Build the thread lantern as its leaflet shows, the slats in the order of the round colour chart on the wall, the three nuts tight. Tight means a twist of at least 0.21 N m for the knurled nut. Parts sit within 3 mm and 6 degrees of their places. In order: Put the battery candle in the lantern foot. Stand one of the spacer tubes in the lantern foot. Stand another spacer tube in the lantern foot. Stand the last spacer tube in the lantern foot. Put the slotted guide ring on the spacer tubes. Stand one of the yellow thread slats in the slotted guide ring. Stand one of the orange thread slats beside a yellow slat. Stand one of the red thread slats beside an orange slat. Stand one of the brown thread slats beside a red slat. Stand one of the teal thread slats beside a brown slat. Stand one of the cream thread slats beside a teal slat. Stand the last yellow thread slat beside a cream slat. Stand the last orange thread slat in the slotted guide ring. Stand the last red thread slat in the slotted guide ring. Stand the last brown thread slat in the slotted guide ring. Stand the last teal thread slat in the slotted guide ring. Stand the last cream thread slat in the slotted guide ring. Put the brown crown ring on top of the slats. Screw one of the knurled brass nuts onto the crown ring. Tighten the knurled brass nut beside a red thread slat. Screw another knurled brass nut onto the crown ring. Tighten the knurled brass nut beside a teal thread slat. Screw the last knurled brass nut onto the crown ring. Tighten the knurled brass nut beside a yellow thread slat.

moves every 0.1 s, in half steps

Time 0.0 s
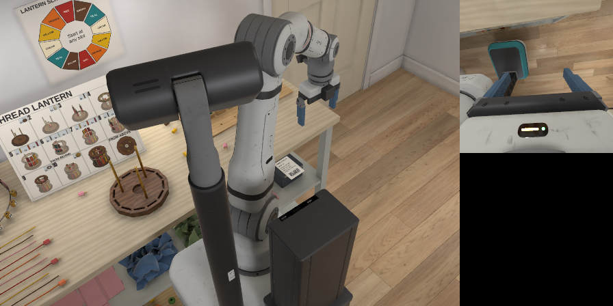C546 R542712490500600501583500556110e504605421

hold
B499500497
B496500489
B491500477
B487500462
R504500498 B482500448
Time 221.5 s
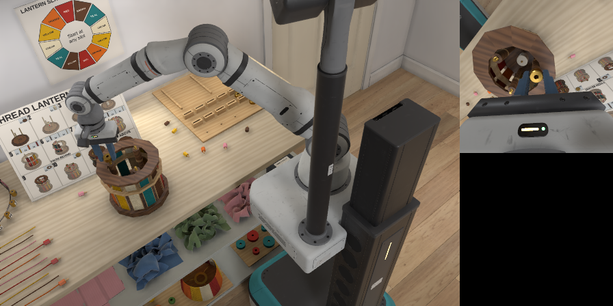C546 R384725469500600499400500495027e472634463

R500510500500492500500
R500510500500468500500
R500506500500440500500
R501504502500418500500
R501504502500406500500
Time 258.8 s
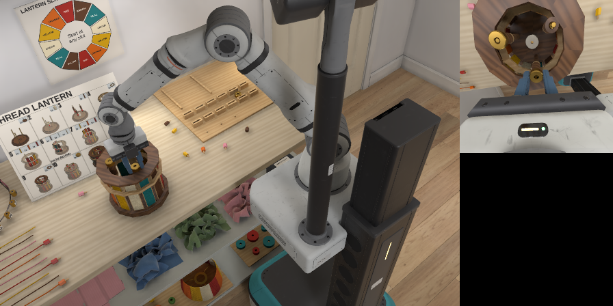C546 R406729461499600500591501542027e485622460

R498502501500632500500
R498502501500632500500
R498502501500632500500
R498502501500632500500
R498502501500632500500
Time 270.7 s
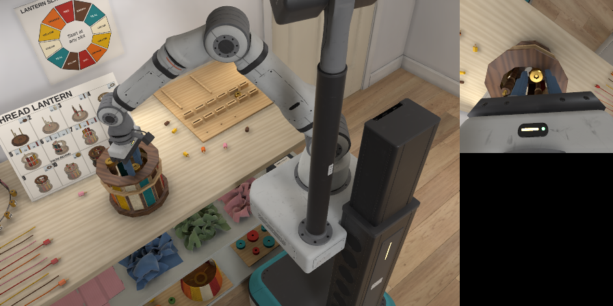C546 R405729462500600500472500404036e484622460

hold
hold
R502500499500500500486
hold
hold
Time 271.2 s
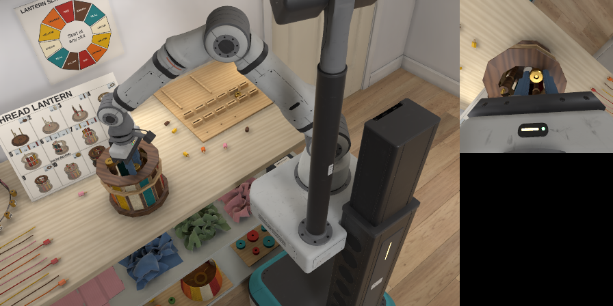C546 R406730461500600500475500403027e485622460

hold
R500500500500510500500
R500500500500550500492
R500500500500596500500
R500500500500624500500
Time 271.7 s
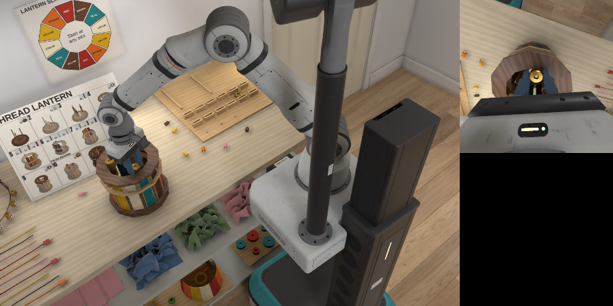C546 R406730462500600500437500422026e485622460

R500500500500630500504
R500500500500630500500
R500500500500630500500
R500500500500632500500
R500500500500632500500
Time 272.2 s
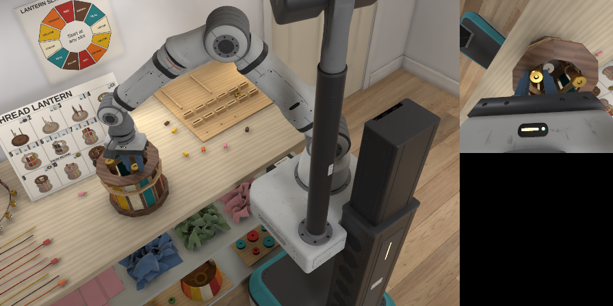C546 R406730462500600499403500524027e484622460

R498500501500630500500
R498500501500630500500
R498500501500630500500
R498500501500630500500
R498500501500630500500
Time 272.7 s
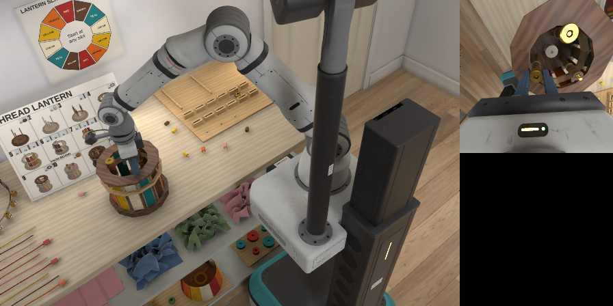C546 R406730461500600499479501598027e485622460

R498500501500632500500
R498500501500632500500
R498500501500630500500
R498500501500630500500
R498500501500630500500
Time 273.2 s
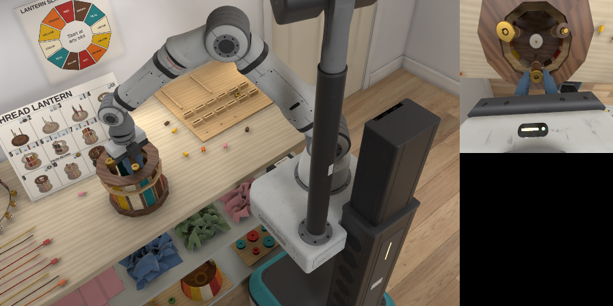C546 R406730461499600499579501561027e485622460

R498498501500630500500
R498498501500630500500
R498498501500630500500
R498498501500630500500
R498498501500632500500
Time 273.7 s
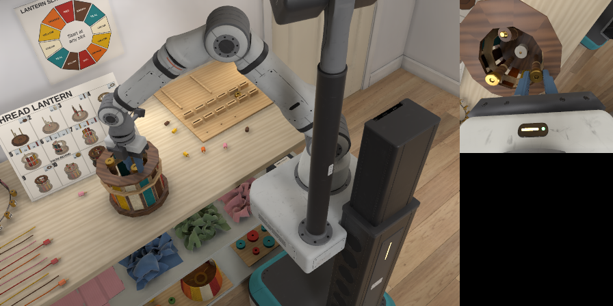C546 R406730461499600499589500455027e485622460

R498498501500632500500
R498498501500630500500
R500498500500622500500
R500498500500580500500
R500498500500534500500
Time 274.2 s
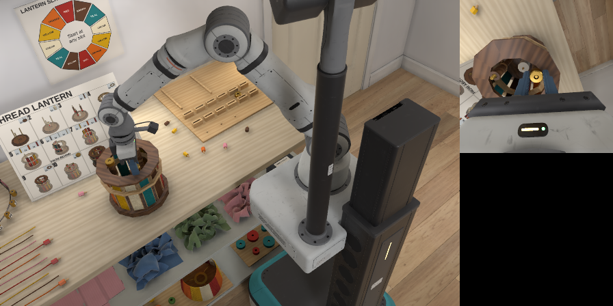C546 R406730461499600500519500402027e485622460

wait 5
R498496501
hold
hold
R498496501500500500514
R498496501500500500509
hold
hold
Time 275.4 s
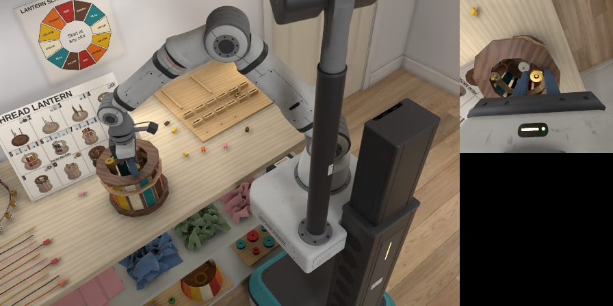C546 R405729462499600500518500402036e485622460

hold
hold
R502500499500474500500
R502500499500426500500
R500500500500386500500
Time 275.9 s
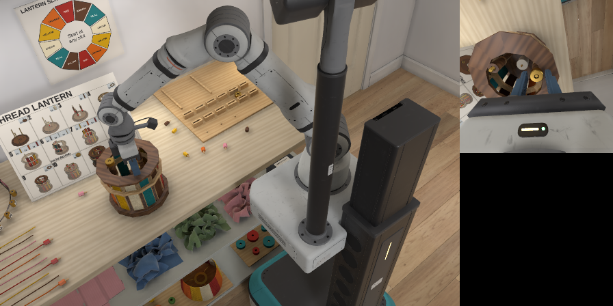C546 R405729461499600500548500412036e485622460

R500500500499372498500
R500500500499370498500
R500500500500370500500
R500500500500370500500
R500500500500370500500
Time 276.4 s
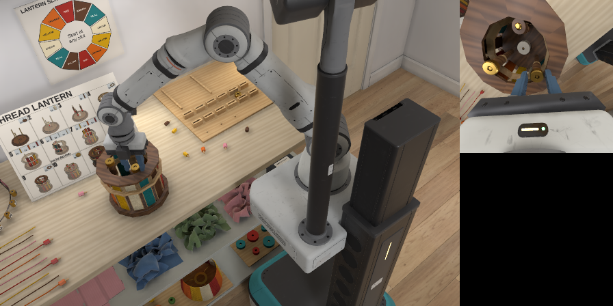C546 R405729462500600500600500505036e484622460

R500500500500370500500
R500500500500370500500
R500498500500370500500
R500500500500368500500
R500500500500368500500
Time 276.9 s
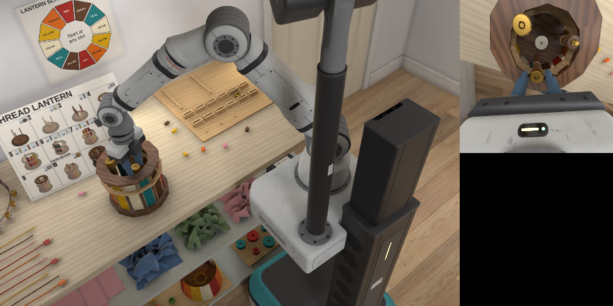C546 R405730462499600500538501592036e485622460

R502500499500370500500
R500500500500398500500
R500500500500444500500
hold
hold
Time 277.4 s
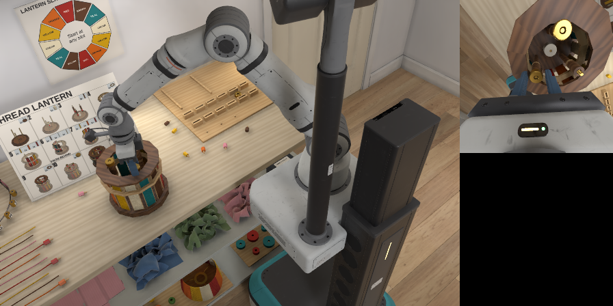C546 R405730462499600499481501598036e485622460

hold
R500498500500500500486
hold
hold
hold
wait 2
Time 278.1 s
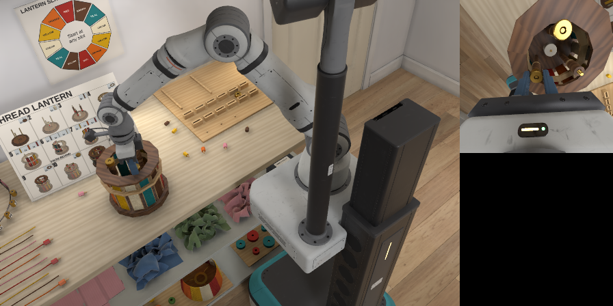C546 R405729461499600499481501598027e485622460

R501500502500526500493
R501500502500570500500
R500500500500604500500
R500500500500616500500
R500500500500618500500
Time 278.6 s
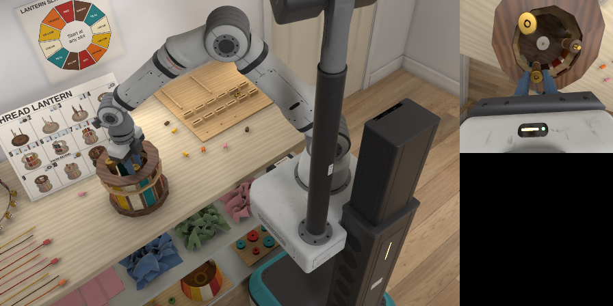C546 R405729462499600499549501587027e485622460

R500500500500620500500
R500500500500620500500
R499500498500620500500
R499500498500618500500
R499500498500620500500
